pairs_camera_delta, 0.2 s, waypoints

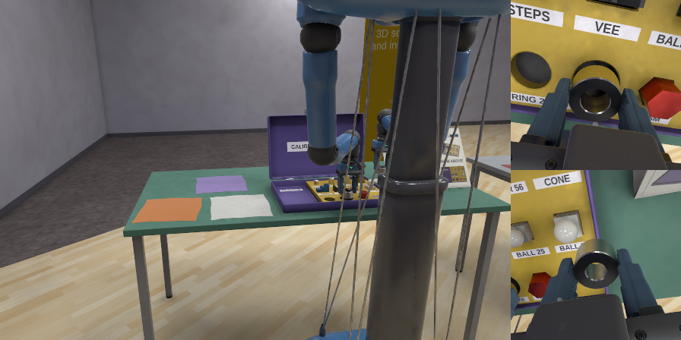R 567 -13 1618, 0 96 29, 99 -5 15, 44. L 391 86 1538, 1 96 29, 99 -4 12, 51. Base. Camera 594, -1 -96 -29

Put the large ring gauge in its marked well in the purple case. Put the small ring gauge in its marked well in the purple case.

R: position x=+0 y=-1 z=-1 grip=-10 | L: position x=+0 y=+3 z=+1 grip=-10 | base forward=+0 left=+0 turn_left=+0.0
